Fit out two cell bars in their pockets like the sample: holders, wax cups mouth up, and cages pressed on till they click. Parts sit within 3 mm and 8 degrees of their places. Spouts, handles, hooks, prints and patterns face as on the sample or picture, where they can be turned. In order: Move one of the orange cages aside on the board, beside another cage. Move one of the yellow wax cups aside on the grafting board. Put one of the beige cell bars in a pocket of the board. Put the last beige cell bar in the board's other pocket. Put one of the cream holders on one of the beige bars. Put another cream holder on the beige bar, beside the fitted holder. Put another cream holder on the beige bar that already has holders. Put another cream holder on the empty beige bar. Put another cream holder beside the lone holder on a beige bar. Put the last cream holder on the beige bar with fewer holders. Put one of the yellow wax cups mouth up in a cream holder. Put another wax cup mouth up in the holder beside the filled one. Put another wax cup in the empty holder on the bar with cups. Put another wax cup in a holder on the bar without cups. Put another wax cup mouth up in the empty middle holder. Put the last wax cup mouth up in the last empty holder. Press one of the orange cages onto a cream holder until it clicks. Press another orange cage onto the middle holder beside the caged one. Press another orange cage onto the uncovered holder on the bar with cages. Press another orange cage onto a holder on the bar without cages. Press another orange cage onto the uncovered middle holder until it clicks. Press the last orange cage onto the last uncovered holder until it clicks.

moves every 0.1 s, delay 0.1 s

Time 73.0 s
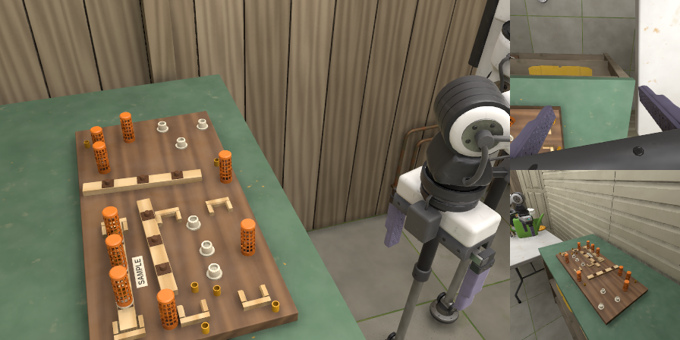C538 R553630362500600500552500415110e642584365

hold
B503498497
B512493491
B524485481
B537476472
B546470464
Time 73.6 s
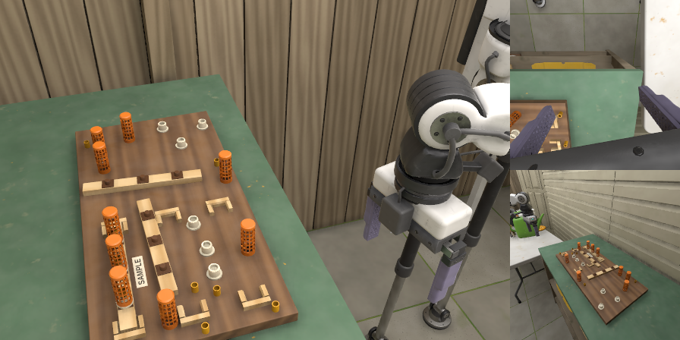C538 R542630366499600500549500413110e635584366

B552466459
B554464456
B554464457
B551466459
B545471464
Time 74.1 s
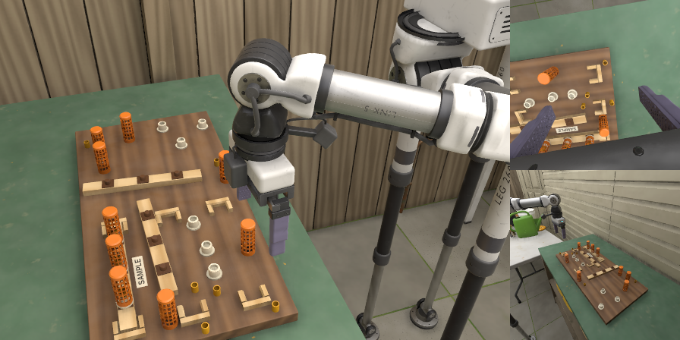C538 R495630387500600500536500407110e589584373

B536477472
B524485481
B511492491
hold
hold
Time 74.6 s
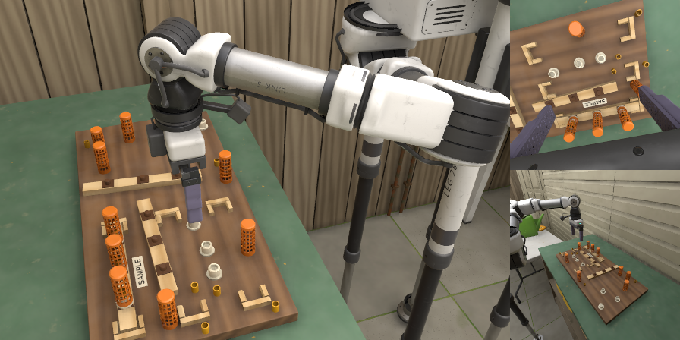C538 R472630401500600500529500404110e560584381

hold
hold
hold
hold
R505503503500499500460
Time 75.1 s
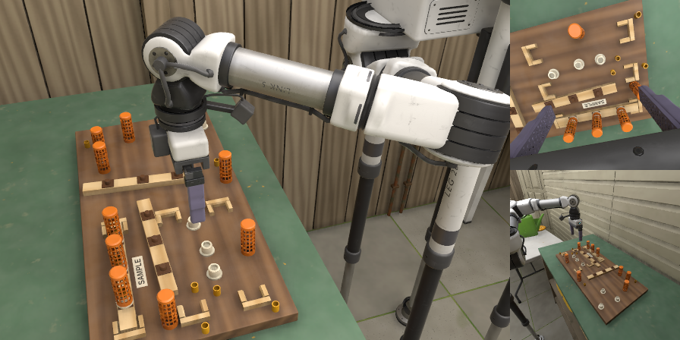C538 R473630401500600500529500404110e561584381

R511508506500497500460
R521515510500493500460
R529520514500489500460
R534525517501486499460
R535528518501486499463
